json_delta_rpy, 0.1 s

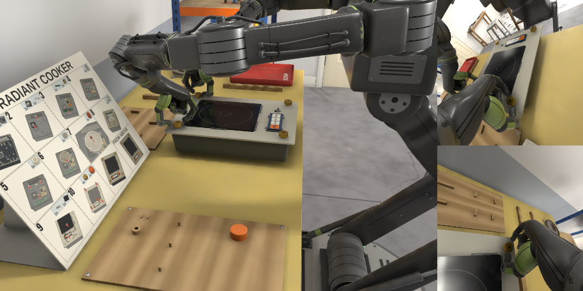R 499 -115 70, 0 0 -100, 88 -48 0, 17, tips 18 24 107, 18 69 107, 6 44 65, -10 41 57, -22 41 51. L 506 100 72, 0 1 -100, 75 67 1, 18, tips 18 -24 107, 17 -69 108, 6 -44 64, -10 -42 57, -22 -41 52. Base. Camera 230 984 506, 16 -87 -47, -98 -18 0

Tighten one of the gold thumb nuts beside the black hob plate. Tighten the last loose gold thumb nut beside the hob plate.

{"right": {"position": {"x": 0.0, "y": 0.4, "z": 1.5}, "rotation": {"roll": -0.1, "pitch": 0.0, "yaw": 11.8}, "grip": 0.22, "thumb": {"thumb_x": -0.1, "thumb_y": 1.5, "thumb_z": -0.9}, "middle": {"middle_x": 0.0, "middle_y": -0.4, "middle_z": 1.4}, "ring": {"ring_x": 0.0, "ring_y": -0.1, "ring_z": 2.1}}, "left": {"position": {"x": 0.0, "y": 0.4, "z": 1.2}, "rotation": {"roll": -0.1, "pitch": 0.0, "yaw": 11.6}, "grip": 0.21, "index": {"index_x": -0.1, "index_y": 1.3, "index_z": 0.3}, "middle": {"middle_x": 0.0, "middle_y": 0.5, "middle_z": 1.5}, "ring": {"ring_x": -0.3, "ring_y": -0.3, "ring_z": 1.3}, "little": {"little_x": 0.4, "little_y": 0.9, "little_z": 1.6}}}
